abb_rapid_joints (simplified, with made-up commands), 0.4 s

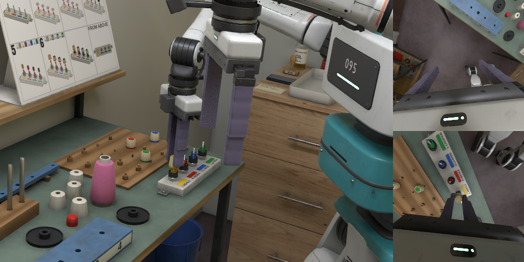R joints 108 47 -118 109 -83 72 43, 434 -224 78, 0 0 -100, -27 96 0, 24. L joints 135 39 -120 76 -58 100 -150, 496 290 342, 0 0 -100, 0 -100 0, 128. Torso joints 343. Camera 775 1157 696, -25 -90 -36, -97 23 11
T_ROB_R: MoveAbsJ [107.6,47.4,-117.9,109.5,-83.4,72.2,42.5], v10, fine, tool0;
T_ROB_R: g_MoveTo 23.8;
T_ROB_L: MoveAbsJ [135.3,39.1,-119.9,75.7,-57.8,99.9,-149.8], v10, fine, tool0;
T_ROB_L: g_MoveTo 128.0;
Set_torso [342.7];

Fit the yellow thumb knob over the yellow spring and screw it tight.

T_ROB_R: MoveAbsJ [109.7,46.7,-120.2,109.5,-82.2,71.1,93.2], v30, fine, tool0;
T_ROB_R: g_MoveTo 0.0;
T_ROB_L: MoveAbsJ [135.3,39.0,-119.9,75.4,-57.7,100.1,-149.9], v10, fine, tool0;
Set_torso [340.8];
